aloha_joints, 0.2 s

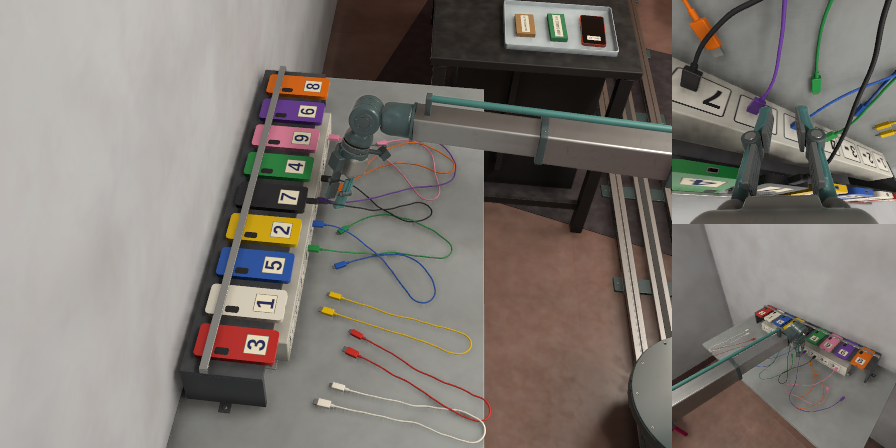R joints 6 89 242 242 14 -75 -46, 1051 -53 71, 27 21 -94, -62 79 0, 25. Torso joints 613. Base. Camera 903 1226 1434, 8 -66 -75, -99 -11 0
[0.107, 1.551, 0.242, 0.242, 0.248, -1.301, -0.807, 0.26, 0.613, 0.000, 0.000, 0.000]

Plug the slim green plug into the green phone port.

[0.104, 1.541, 0.243, 0.243, 0.272, -1.316, -0.905, 0.26, 0.613, 0.000, 0.000, 0.000]
